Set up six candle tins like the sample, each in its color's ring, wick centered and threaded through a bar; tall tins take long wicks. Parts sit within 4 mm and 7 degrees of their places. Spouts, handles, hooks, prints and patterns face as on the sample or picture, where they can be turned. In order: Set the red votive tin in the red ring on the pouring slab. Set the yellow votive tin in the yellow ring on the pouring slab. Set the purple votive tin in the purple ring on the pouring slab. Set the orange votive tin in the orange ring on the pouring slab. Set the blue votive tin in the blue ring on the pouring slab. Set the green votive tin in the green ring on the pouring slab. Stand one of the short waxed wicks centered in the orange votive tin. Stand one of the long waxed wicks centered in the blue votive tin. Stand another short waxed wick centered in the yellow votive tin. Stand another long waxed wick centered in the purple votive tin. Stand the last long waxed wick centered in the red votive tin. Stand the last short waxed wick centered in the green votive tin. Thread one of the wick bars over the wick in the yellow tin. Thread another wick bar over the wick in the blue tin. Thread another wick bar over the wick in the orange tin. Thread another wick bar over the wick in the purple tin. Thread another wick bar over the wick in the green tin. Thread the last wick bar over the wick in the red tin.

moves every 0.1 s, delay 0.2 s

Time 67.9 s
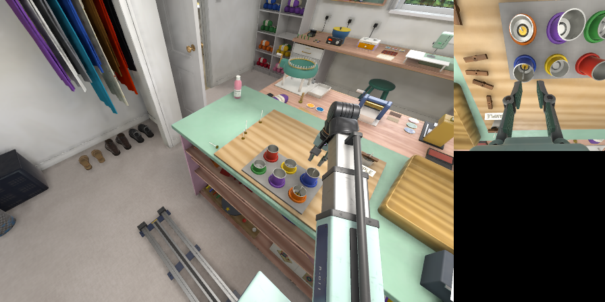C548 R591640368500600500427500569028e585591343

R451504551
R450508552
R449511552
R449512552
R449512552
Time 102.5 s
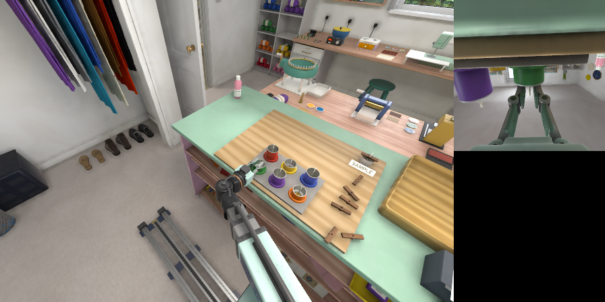C548 R537663378568514572428500569015e507649315

R500489500499500501500
R500477500498500502500
R503460499494501506500
R508447499491501510500
R524446497488501513500
R541452495487501515500
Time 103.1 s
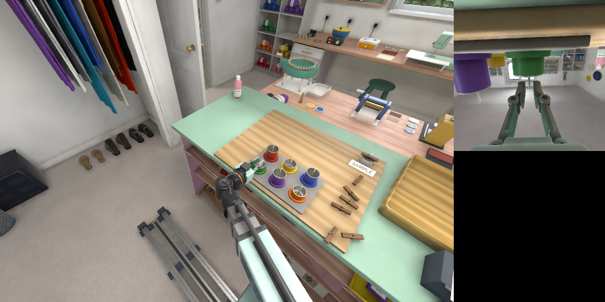C548 R537657378568517571428500569015e507643315

R558466493486501515500
R568479492486502515521
R573490491486502515500
R575497491487502515500
R576501491487502516500
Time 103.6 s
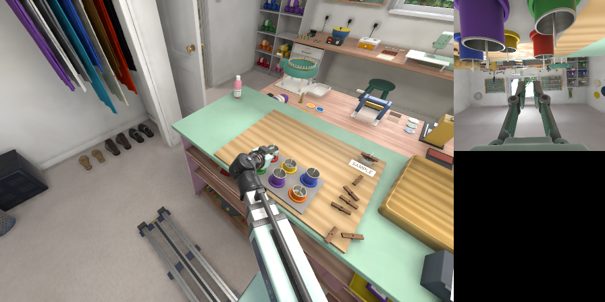C548 R553641376564542564429499571015e522618316

R576502491487502516500
R576503491486502516500
R576503491486501515500
R576502491486501515500
R576503490486501515500
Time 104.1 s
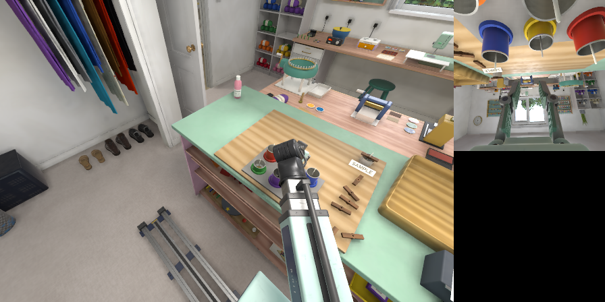C548 R582641373554566553432497573036e551608319

R576502490486502515500
R576502491486502515500
R577502491486502516500
R576503491486502516500
R576507490486502516500
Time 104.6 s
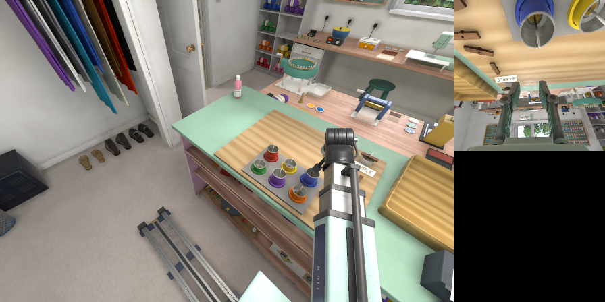C548 R612642370539584538433498575036e582599325

R574514490486502515500
R568527491485502515500
R560539492485502515500
R544550494485502515500
R530554496486502515500
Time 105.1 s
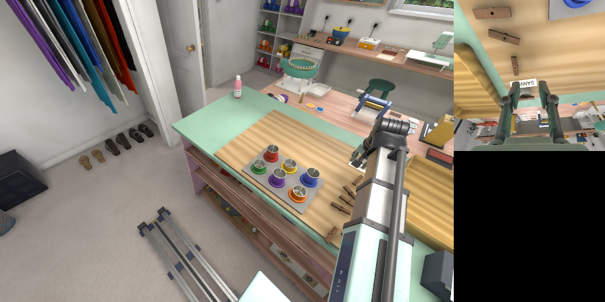C548 R641646366520596520436498577036e617596334

R516549497489501512500
R507538498492501509500
R502524498495501506500
hold
hold
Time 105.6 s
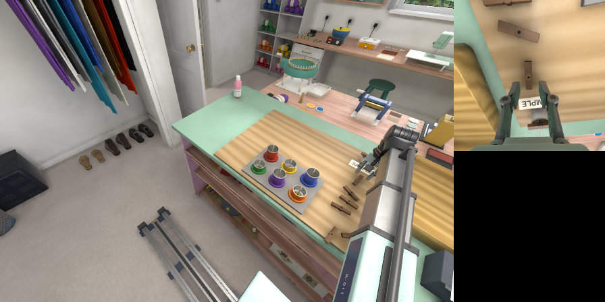C548 R653664365503600502437500578036e637610343

hold
hold
R500504500
R500508501
R500513501
R500515501
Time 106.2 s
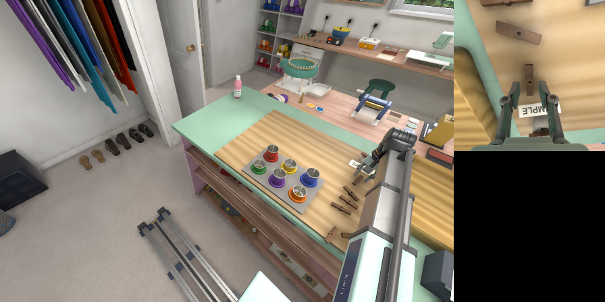C548 R653667364500600500438500578036e639613344

R500514500
R500511500
hold
hold
hold
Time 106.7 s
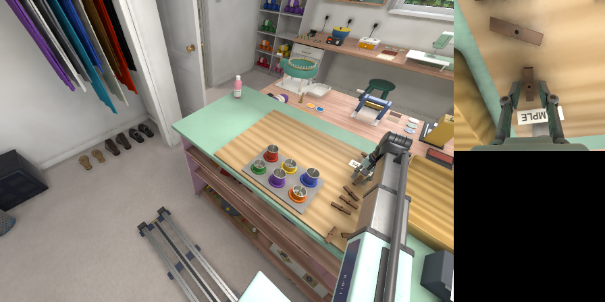C548 R653672364500600500438500578036e639617344

R500500500500500500475
hold
hold
hold
hold
hold
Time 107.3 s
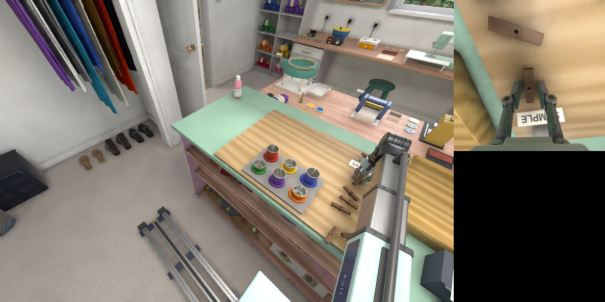C548 R653673364500600500438500578023e639618344

hold
R500500500500500500492
hold
hold
hold
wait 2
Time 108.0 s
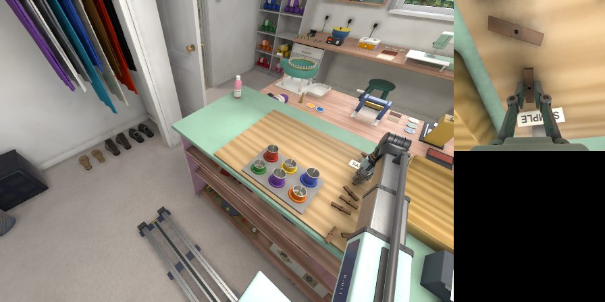C548 R653673365500600500438500578018e639618344

R497493500500504500500
R493486501500509500500
R481479504500515500500
R469476507500521500500
R458476510500524500500
R451476511500526500500
R447478512500527500500
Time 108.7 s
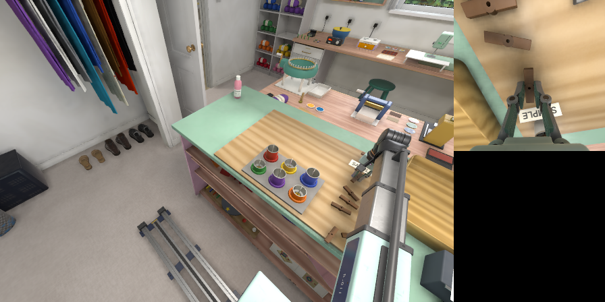C548 R649668365500600500449500586018e635613345

R445479512500527500500
R444480512500527500500
R444481512500527501500
R444481513500527501500
R444481513500527501500
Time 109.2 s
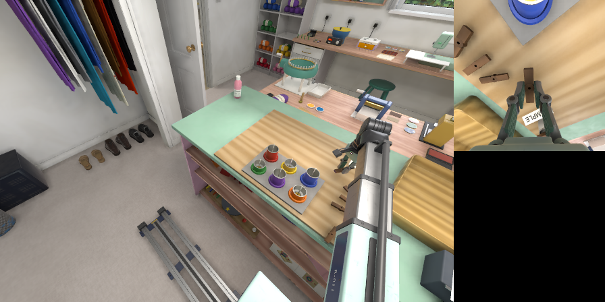C548 R628659370501600500482500598018e617606348

R443482513500527500500
R443484513500527500500
R443484513500528500500
R443485512500528501500
R443487512500527501500
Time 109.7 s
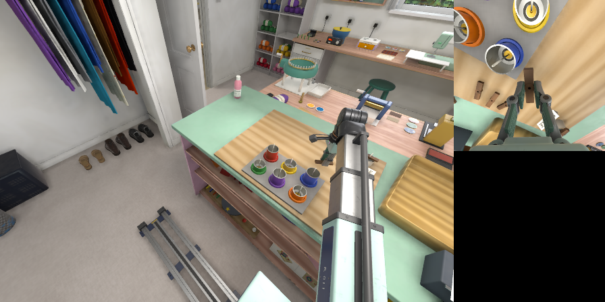C548 R607652375500600500518500598018e598600352

R444489513500527501500
R448494512500527500500
R454499511500526500500
R467507507500521500500
R481512504500515500500
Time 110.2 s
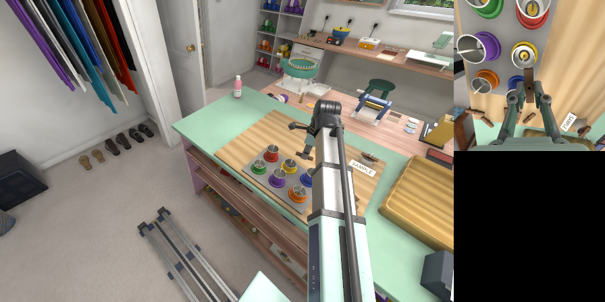C548 R585647380500600500553500585018e579595356

R491512502500509501500
hold
hold
R500501500
hold
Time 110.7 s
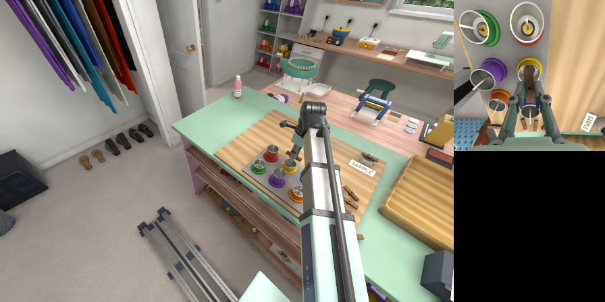C548 R576650382500600500568500573018e572598358

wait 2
R500502500
R500505500
R500508500
R500510500
R500512500
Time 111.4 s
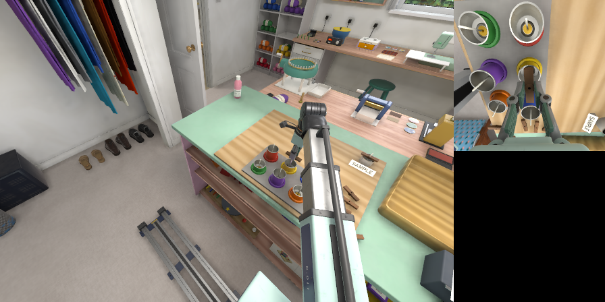C548 R576651382500600500569500572018e572599358

R500513500
R500515500
R500516500
R500516500
R500515500
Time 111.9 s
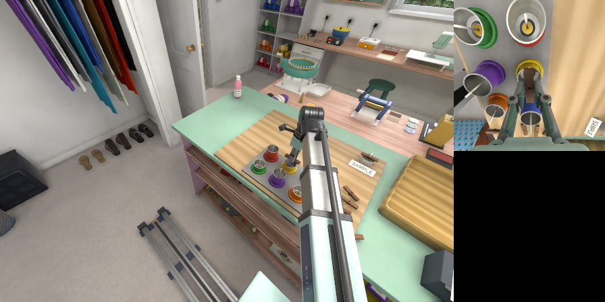C548 R576656382500600500569501572018e572603358

R500512500
R500509500
R500506500
R500504500500500499518
hold
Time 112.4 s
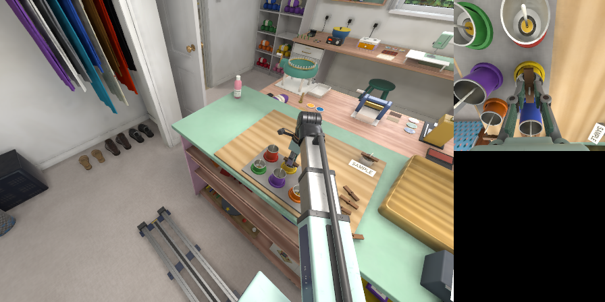C548 R576661382500600500569501572018e572607357

hold
hold
hold
hold
R501490499
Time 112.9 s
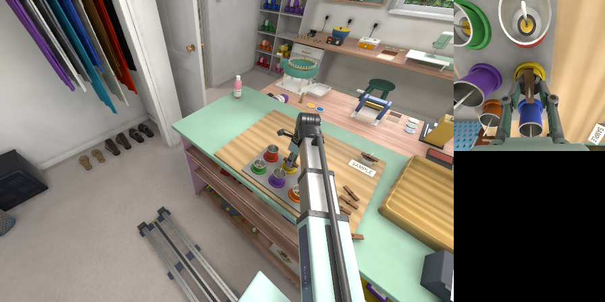C548 R576662382500600500569500572036e572608357

R504479496
R512466486500498501500
R521459474
R531460461500497500500
R538466452500497500500
R544475446500497500500
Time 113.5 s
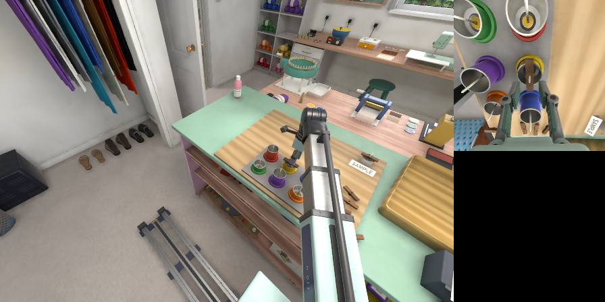C548 R579654378500600500568500573036e575601354

R547482442500497500500
R548489440500497500500
R548494440500497500500
R548503440500497499500
R547511442499497499500
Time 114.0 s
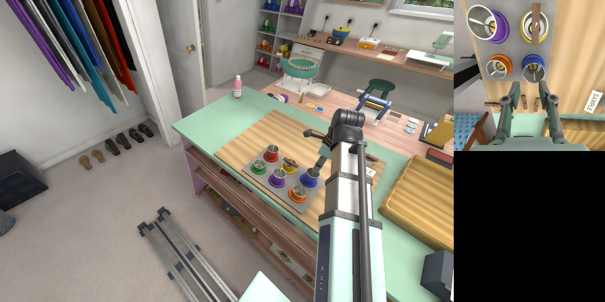C548 R596644358500600500565500576036e588593335

R544526446499497499500
R538538453499497500500
R529549464500497500500
R519553476500497500500
R511547486
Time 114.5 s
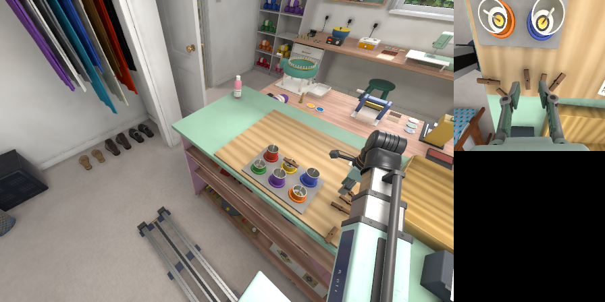C548 R613649336500600500562500578036e602598315

R505537494500498499500
R502522497
R500511499
hold
hold
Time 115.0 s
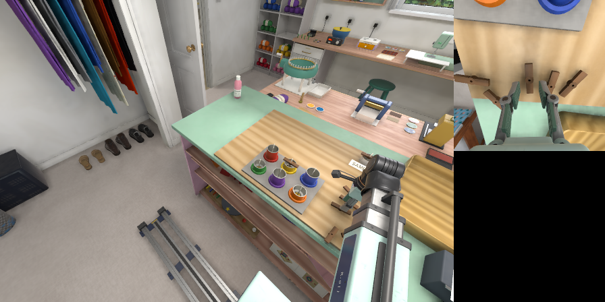C548 R618666330500600500560500580036e605612309

hold
hold
R500504500
R500508500
R500513500
R500515500
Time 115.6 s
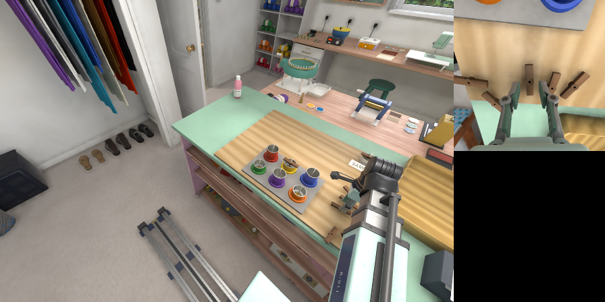C548 R618668330500600500559500580036e605613309

R500514500
R500511500
hold
hold
hold
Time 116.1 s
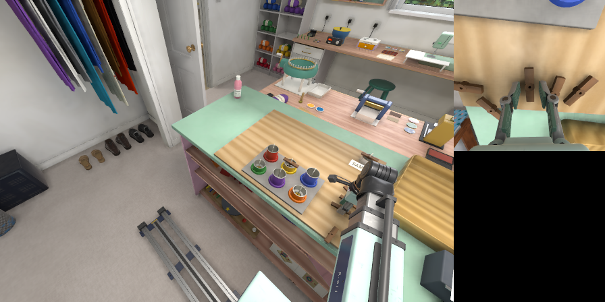C548 R618673330500600500559500580036e605617309

R500501500500500500475
hold
hold
hold
hold
hold
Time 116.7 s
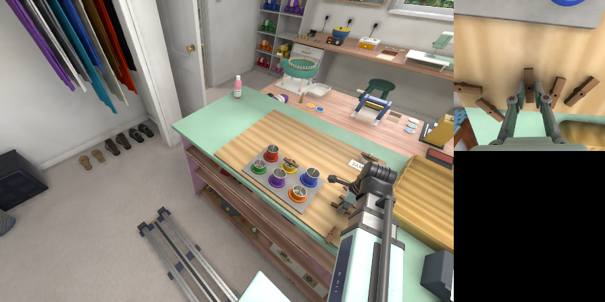C548 R618673330500600500559500580018e605618309

R500500500500500500492
hold
hold
R500491500
R500481501500501500500
R496465507500502500500
